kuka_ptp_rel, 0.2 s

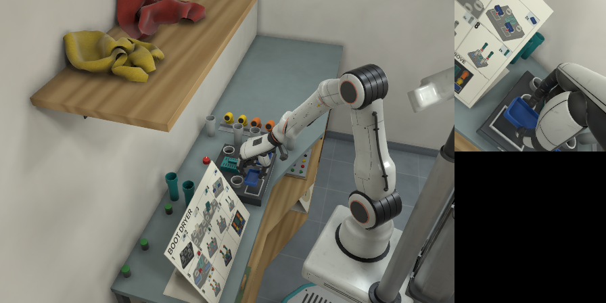R joints 27 17 127 64 33 -124, 542 -123 125, 0 -2 -100, 92 39 0, 27, tips 21 34 176, 22 100 178, 9 64 89, -15 61 79, -31 60 72. Torso joints 584. Base. Camera -11 868 1283, 42 -61 -67, -84 -55 -2

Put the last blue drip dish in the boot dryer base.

PTP_REL {A1 -0.54, A2 0.21, A3 3.52, A4 14.64, A5 -3.94, A6 -14.85}
GRIP(12.1)
